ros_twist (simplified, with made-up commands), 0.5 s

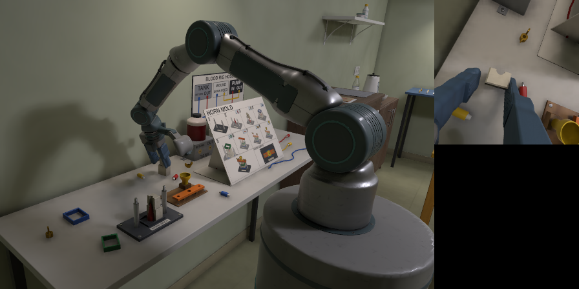R 732 6 55, 14 -41 -90, -94 -35 1, 44. Base. Camera -284 595 542, 73 -60 -33, -62 -78 5

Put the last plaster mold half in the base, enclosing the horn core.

twist: {linear: {x: 0.000, y: 0.000, z: 0.001}, angular: {x: 0.00, y: 0.00, z: 0.00}}
gripper: {position: 0.023}
cmd_vel: {linear: {x: 0.000, y: 0.000}, angular: {z: 0.000}}
